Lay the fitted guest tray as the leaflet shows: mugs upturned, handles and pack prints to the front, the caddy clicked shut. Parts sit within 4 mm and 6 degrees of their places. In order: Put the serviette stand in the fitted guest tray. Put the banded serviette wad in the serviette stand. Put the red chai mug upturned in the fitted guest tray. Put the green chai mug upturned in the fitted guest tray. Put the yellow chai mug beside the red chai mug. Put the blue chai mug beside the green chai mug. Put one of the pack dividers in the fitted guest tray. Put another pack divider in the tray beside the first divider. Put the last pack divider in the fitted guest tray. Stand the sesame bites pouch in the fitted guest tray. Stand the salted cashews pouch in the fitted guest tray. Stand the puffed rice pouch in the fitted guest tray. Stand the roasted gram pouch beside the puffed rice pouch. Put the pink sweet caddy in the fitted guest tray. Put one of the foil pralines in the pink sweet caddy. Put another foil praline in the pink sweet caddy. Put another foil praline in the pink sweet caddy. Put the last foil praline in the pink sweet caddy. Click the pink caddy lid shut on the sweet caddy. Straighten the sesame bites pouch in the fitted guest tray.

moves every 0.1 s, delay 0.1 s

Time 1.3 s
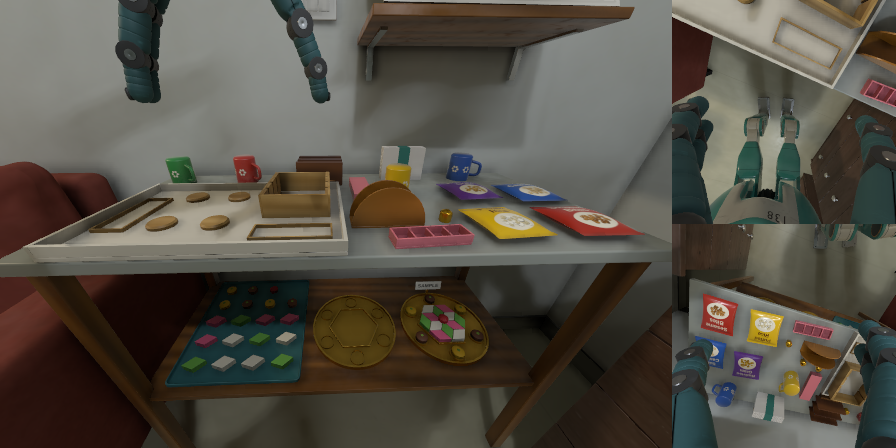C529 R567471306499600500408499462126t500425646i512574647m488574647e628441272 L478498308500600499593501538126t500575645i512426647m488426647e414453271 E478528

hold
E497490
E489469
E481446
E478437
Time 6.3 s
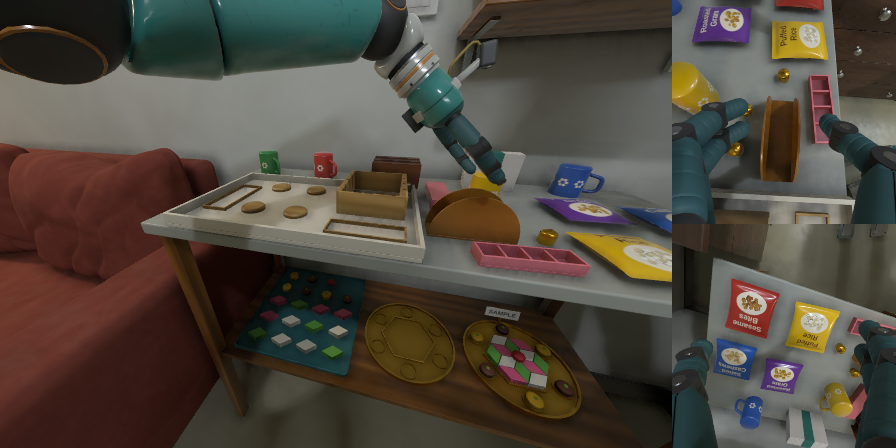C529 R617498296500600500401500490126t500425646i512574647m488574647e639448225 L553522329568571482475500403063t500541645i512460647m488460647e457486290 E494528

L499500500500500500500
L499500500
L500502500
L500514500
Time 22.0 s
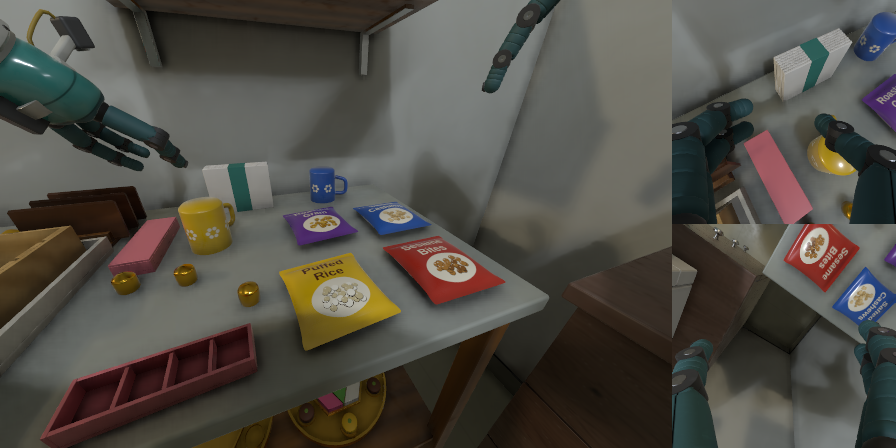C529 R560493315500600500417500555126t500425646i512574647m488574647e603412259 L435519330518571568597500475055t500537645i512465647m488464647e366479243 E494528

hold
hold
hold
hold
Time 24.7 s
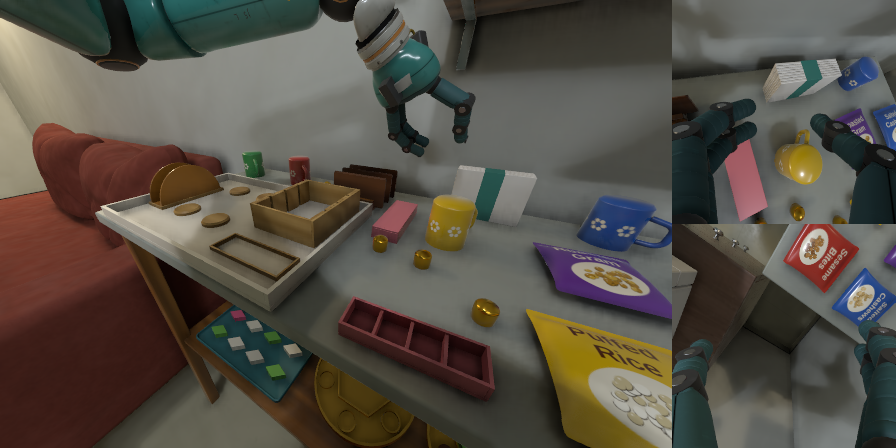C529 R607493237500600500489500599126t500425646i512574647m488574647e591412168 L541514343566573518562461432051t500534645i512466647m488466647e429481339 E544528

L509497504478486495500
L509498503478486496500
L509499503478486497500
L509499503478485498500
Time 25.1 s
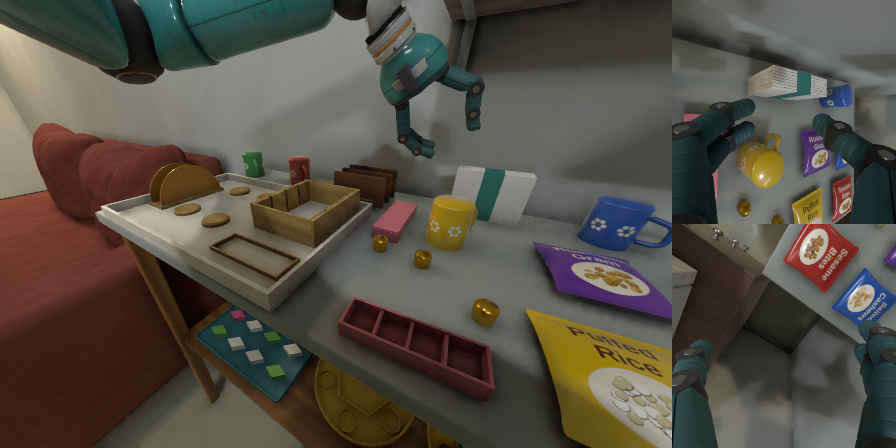C529 R607493237500600500489500599126t500425646i512574647m488574647e591411168 L546513344568573508570439464052t500535645i512466647m488466647e433485339 E544528

L509499503478485498500
L509500503477485498500
L509501503477486499500
L509501503478486501500
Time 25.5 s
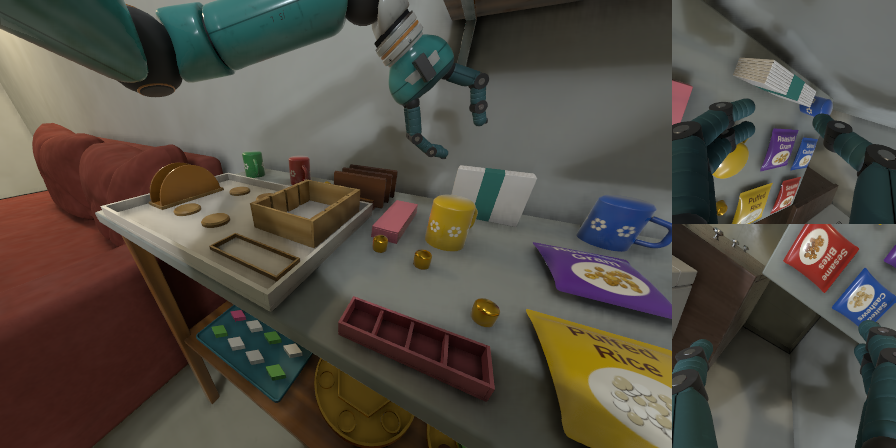C529 R607493237500600500489500599126t500425646i512574647m488574647e591411168 L550513345569573498573431504052t500535645i512466647m488466647e438488339 E544528

L509501503478486501500
L510502503478486502500
L510502503478486503500
L510503503478486503500
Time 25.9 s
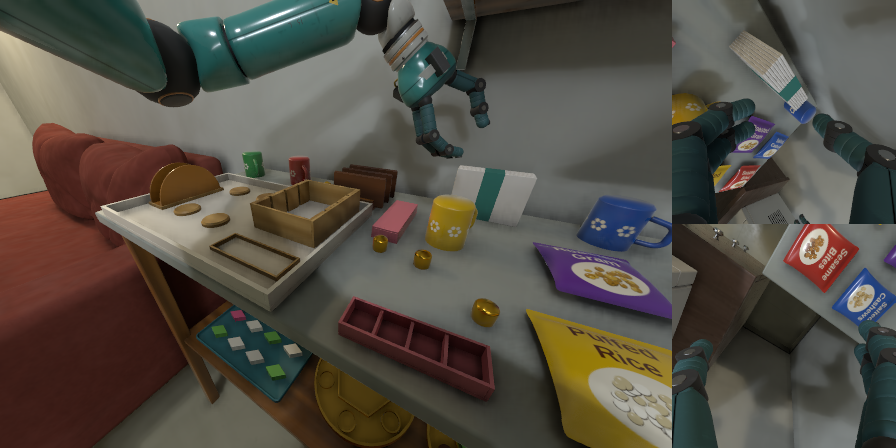C529 R607493237500600500489500599126t500425646i512574647m488574647e591411168 L554513346568572488570441541052t500535645i512466647m488466647e444491339 E544528

L510503503478486504500
L510505502478486505500
L510507501478486505500
L508510501480487505500
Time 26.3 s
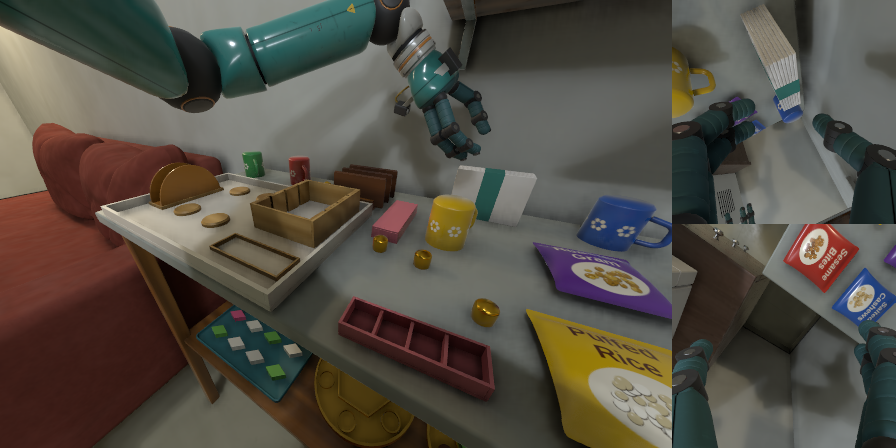C529 R607493237500600500489500599126t500425646i512574647m488574647e591411168 L558515347567571478561465571052t500535645i512466647m488466647e450493339 E544528

L505511500484489505500
L503507500491494503500
L501502500
hold
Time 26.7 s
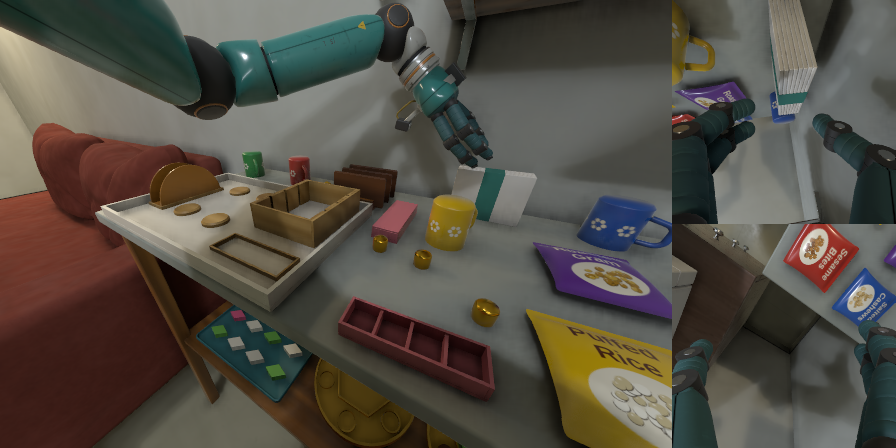C529 R607493237500600500489500599126t500425646i512574647m488574647e591411168 L560518347566570472552484584052t500535645i512466647m488466647e453494338 E544528

hold
L502509504
L504518507
L505521507500501500500
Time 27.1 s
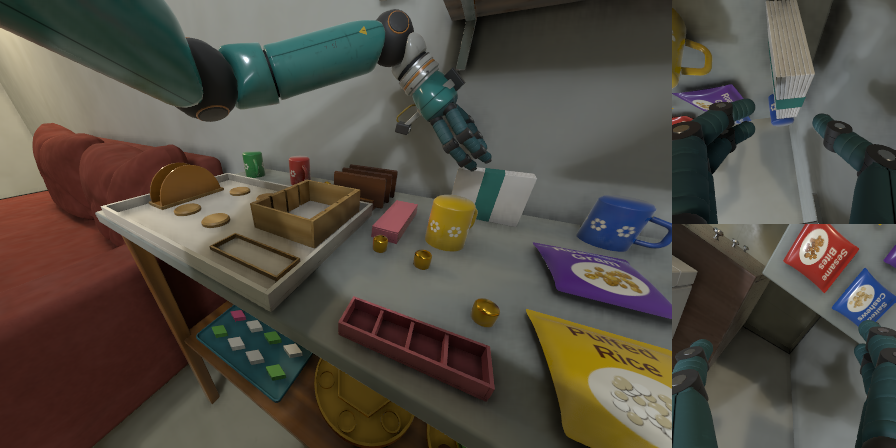C529 R607493237500600500489500599126t500425646i512574647m488574647e591412168 L561522348566570472552484584052t500535645i512466647m488466647e454496338 E544528

L504520507
L503518505
L501515502
L500509500
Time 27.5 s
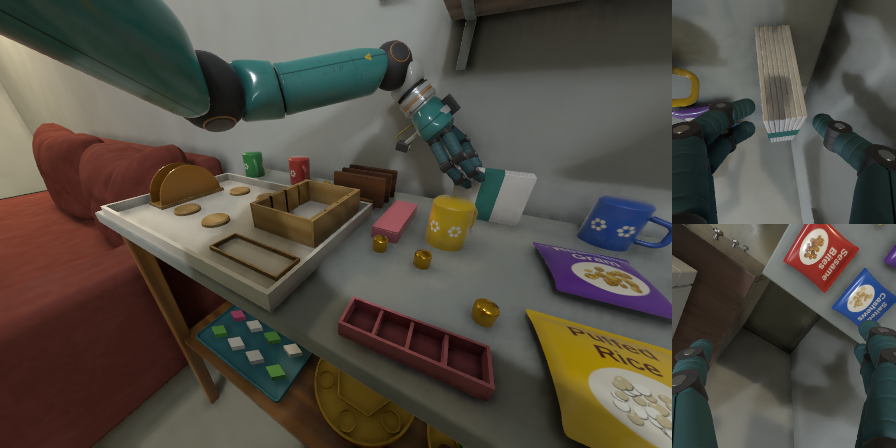C529 R607493237500600500489500599126t500425646i512574647m488574647e591411168 L562530350566570472553483583052t500535645i512466647m488466647e456499336 E544528

hold
L500500500
hold
Lt500496500i500505499m500505499
Lt500495500
Li500505500m500505500
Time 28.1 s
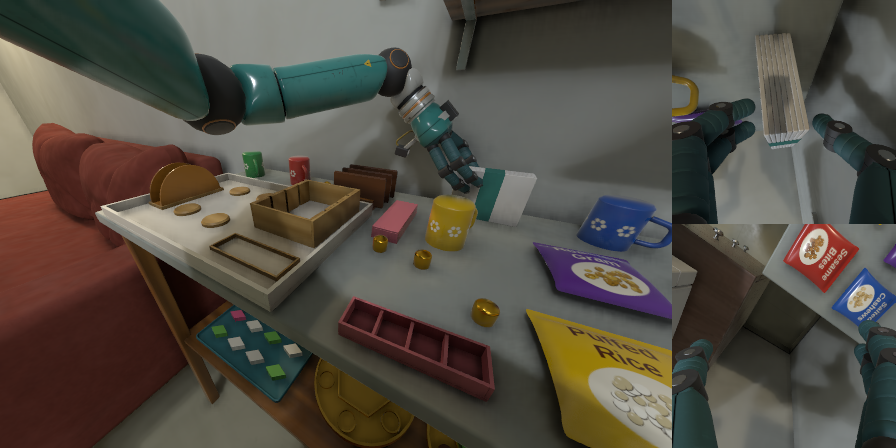C529 R607493237500600500489500599126t500425646i512574647m488574647e591411168 L562531350566570472553483583048t500533645i512468647m488468647e456499336 E544528

Lt500495500i500504500m500505500
Lt500495500i500504500m500504500
Lt500495500i500505500m500505500
Lt500495500i500505500m500505500
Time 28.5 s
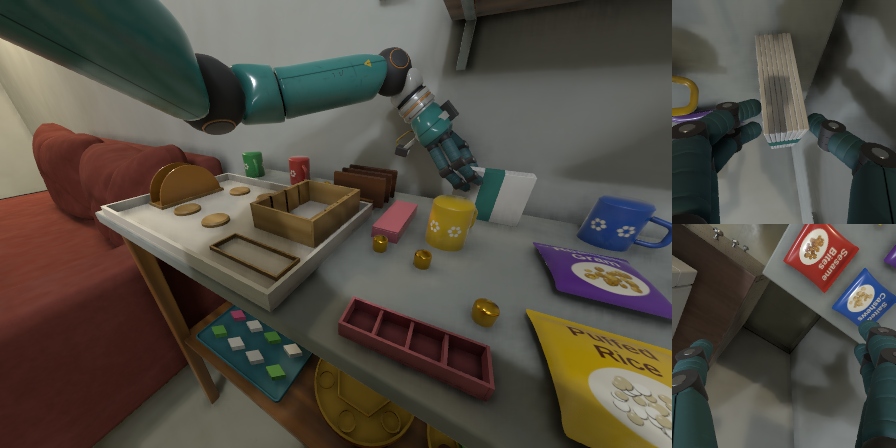C529 R607493237500600500489500599126t500425646i512574647m488574647e591411168 L562531350566570472553483583037t500527645i512473646m488473646e456499336 E544528

Lt500495500i500504500m500505500
Lt500498500i500501500m500505500
Lt500501500i500499500m500505500
Lm500505500
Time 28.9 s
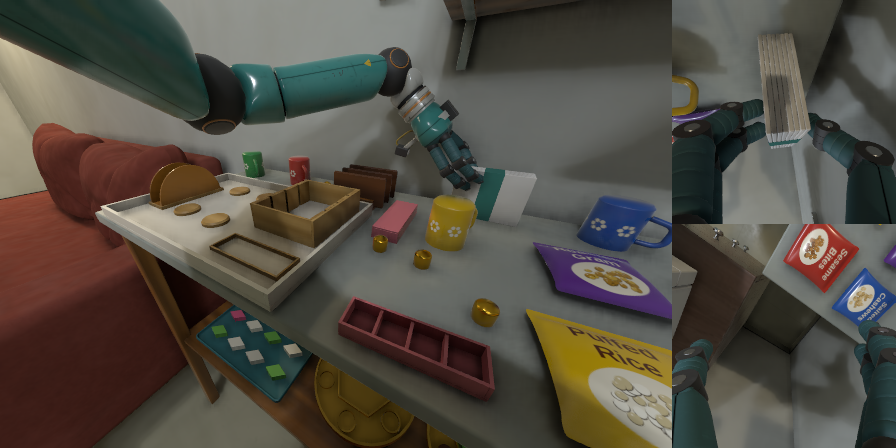C529 R607493237500600500489500599126t500425646i512574647m488574647e591412168 L562531350566570472553483583030t500524646i512476647m488478647e456499336 E544528

Lt500496499i500503499m500501499
Lt500491498i500506499m500502499
Lt500490498
L500499499t500493498m500504499
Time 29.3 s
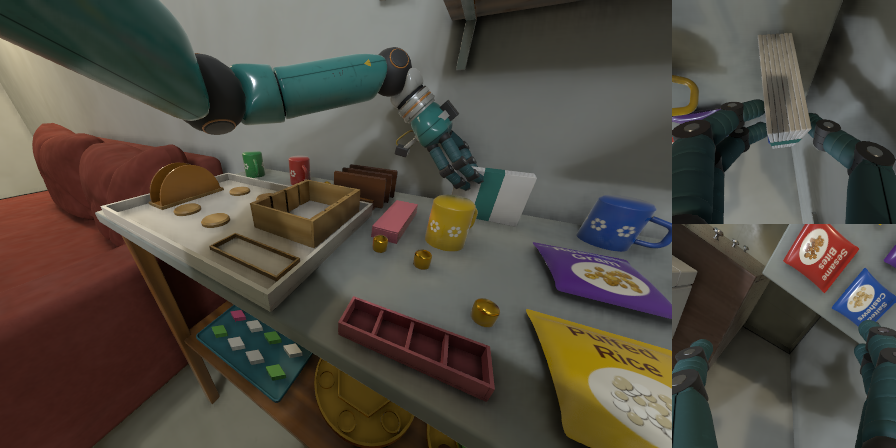C529 R607493237500600500489500599126t500425646i512574647m488574647e591411168 L562531350566570472553483583028t500523645i512477646m488479646e456499336 E544528

L498494496i500506499m500505499
L495488493
L489479494500498501500
L483473496500495502500
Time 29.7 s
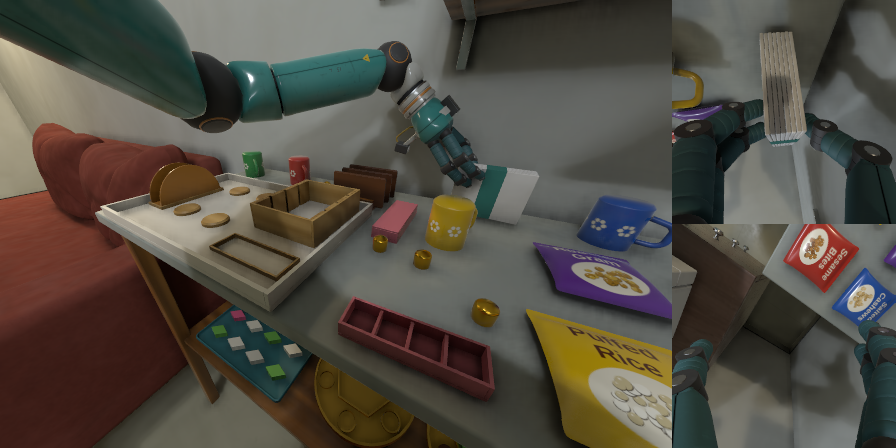C529 R607493237500600500489500599126t500425646i512574647m488574647e591412168 L561527348566570472553484584026t500522645i512477647m488480646e452497337 E544528

L471471500500492503500
L460471503499489504500
L453475504499487505500
L450480503500487505500
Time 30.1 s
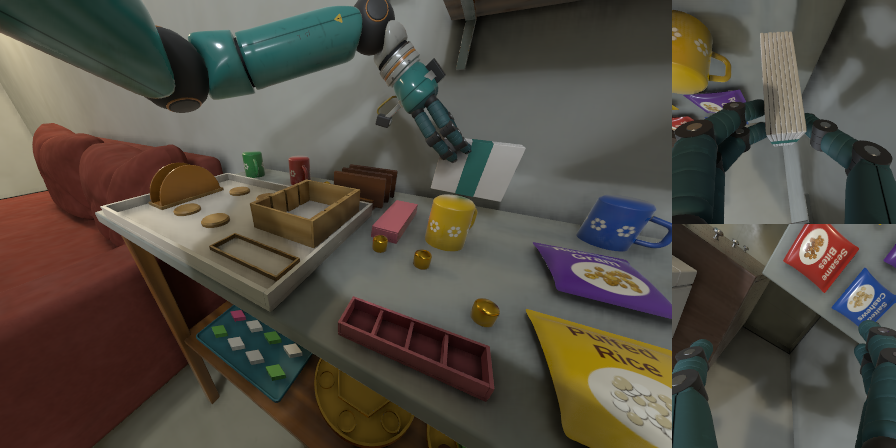C529 R607493237500600500489500599126t500425646i512574647m488574647e591412168 L547515349565573482541486590026t500521645i512478647m488480646e436488339 E544528

L449484503500486505500
L450486504500485504500
L452488504500485504500
L454491503500485504500
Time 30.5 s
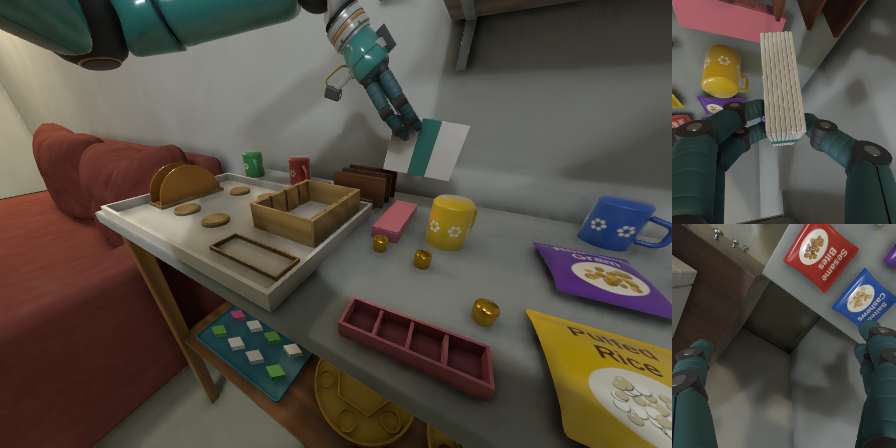C529 R607493237500600500489500599126t500425646i512574647m488574647e591412168 L524508351563578497520488597025t500521645i512478647m488480646e414473334 E544528

L461493503500487503500
L469495501500490502500e474470480
Re500500500 L475496501500491501500e479496485
L475497501500491501500e481519488
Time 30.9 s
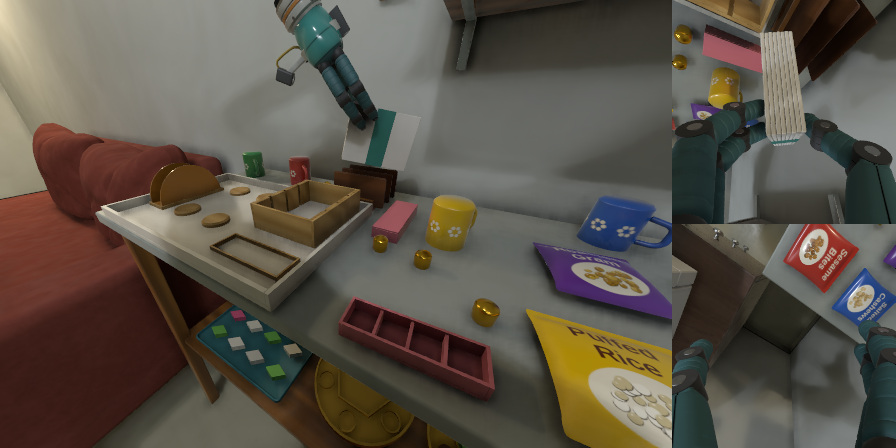C529 R607493237500600500489500599126t500425646i512574647m488574647e591412168 L508505353559580508502488599025t500521645i512478647m488480646e401461325 E544528

Re500500500 L466496503500488502500e477532484
L455494504501484502500
L447496504502481501500
L446493504502481500500
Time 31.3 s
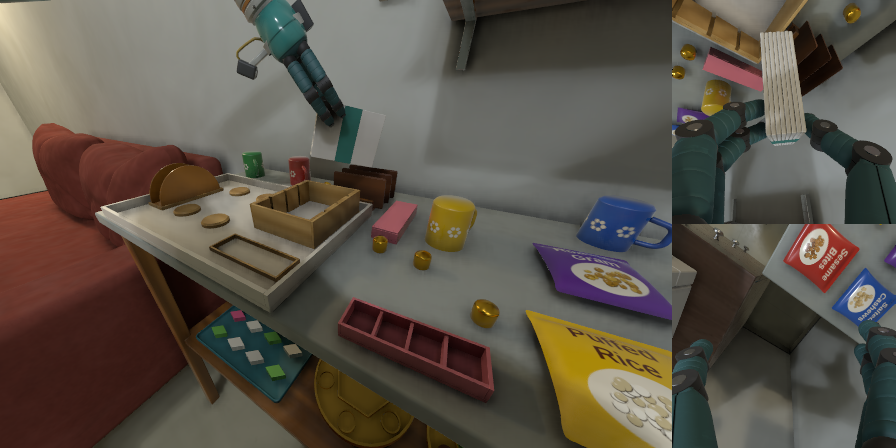C529 R607493237500600500489500599126t500425646i512574647m488574647e591412168 L491503354554581521482487598025t500521645i512478647m488480646e390477316 E544528

L446496504502481500500
L447497505502481500500
L448498505502481500500
L448498504503482499500
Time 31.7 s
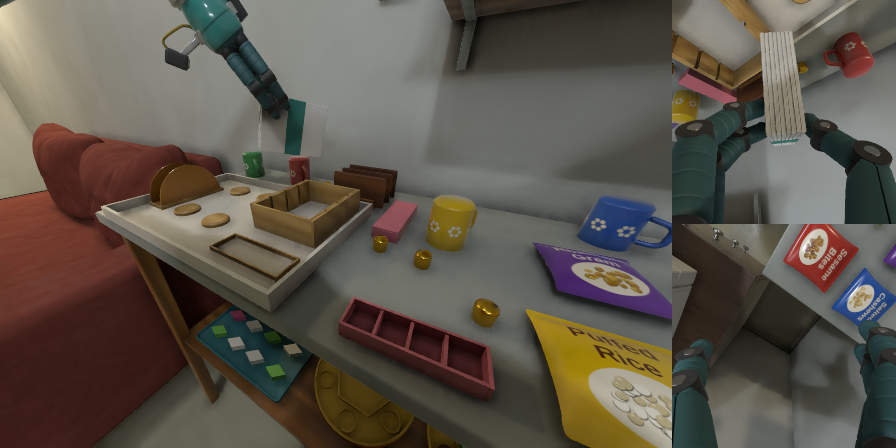C529 R607493237500600500489500599126t500425646i512574647m488574647e591412168 L467501356546580538455484588025t500521645i512478647m488480646e380489301 E544528

L448499504503483498500e483518461
L447500504503483497500t500495499i500506498m500505498
L447501504503484497500
L447503504504485498500
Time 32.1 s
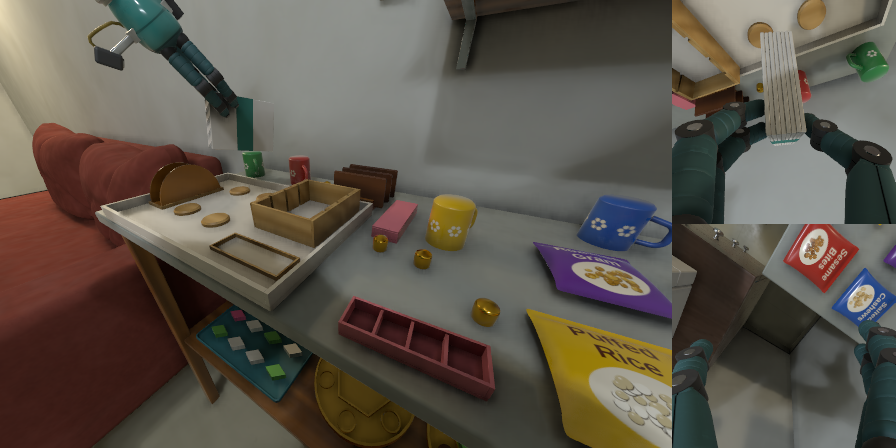C529 R607493237500600500489500599126t500425646i512574647m488574647e591412168 L444501358537576553433483572025t500522645i512478646m488481646e375497284 E544528

L448505504504486498500
L447507503503487497500
L453511503503489497500
L462515502503491498500
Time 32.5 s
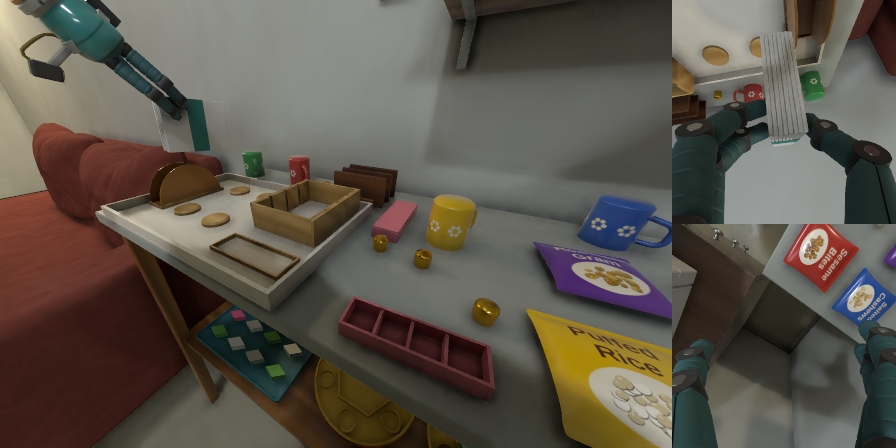C529 R607493237500600500489500599126t500425646i512574647m488574647e591412168 L421503360529572563419483556025t500522645i512479646m488481646e374504268 E544528

L477513501502495499500i500505499m500503500
hold
L499501500500499500500
hold
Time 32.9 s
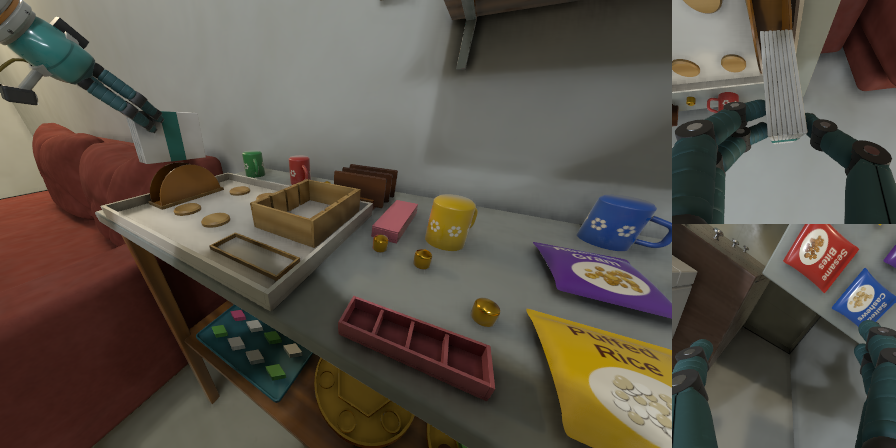C529 R607493237500600500489500599126t500425646i512574647m488574647e591412168 L412507360526570567416483551025t500522645i512478646m488481647e375507264 E544528

Lt500494498m500505498
L500502499502501497500
L498506498504501494500
L497508498504501494500
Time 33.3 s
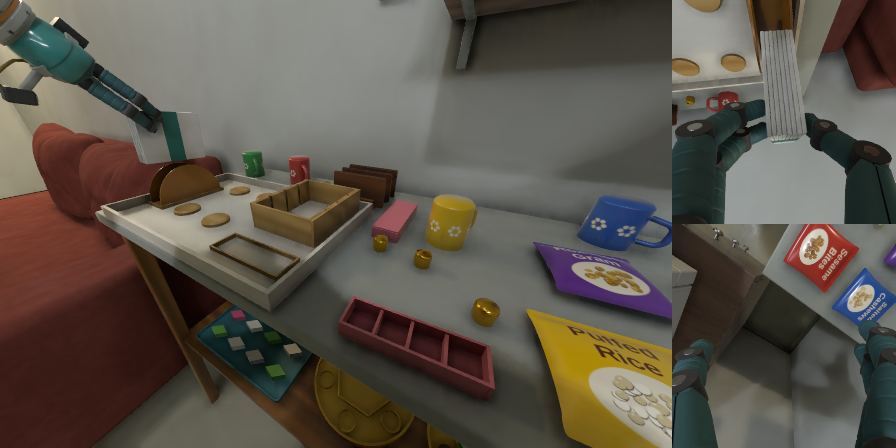C529 R607493237500600500489500599126t500425646i512574647m488574647e591412168 L412508360528568568415484551025t500521645i512478646m488481646e377510261 E544528

L498508499502501496500
L500511500501500498500
L500515500
L500518500
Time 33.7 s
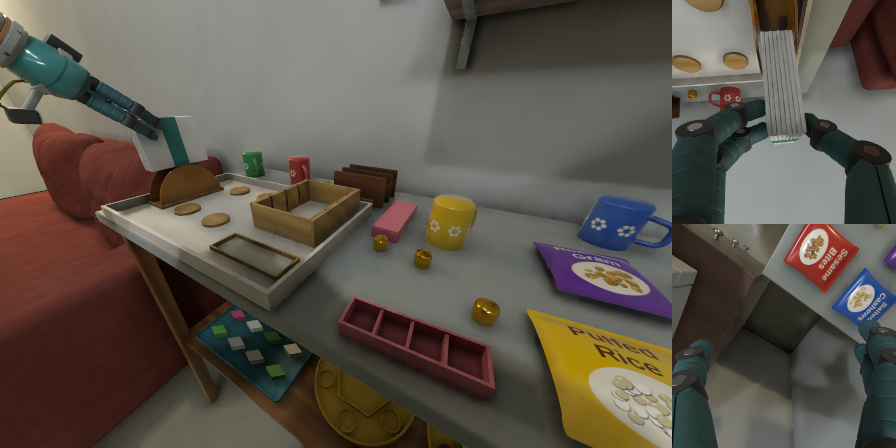C529 R607493237500600500489500599126t500425646i512574647m488574647e591412168 L412512360532564570415487551024t500521645i512478646m488481646e380515257 E544528

L500520500
L500522499
L500522500
L500520500
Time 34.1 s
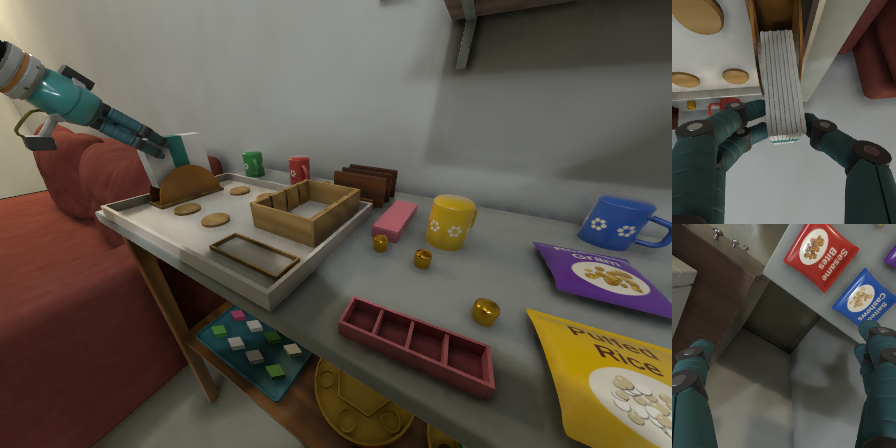C529 R607493237500600500489500599126t500425646i512574647m488574647e591412168 L412521360532564570415487550024t500521645i512479646m488481646e383519254 E544528

L500516500
L500510500
hold
hold
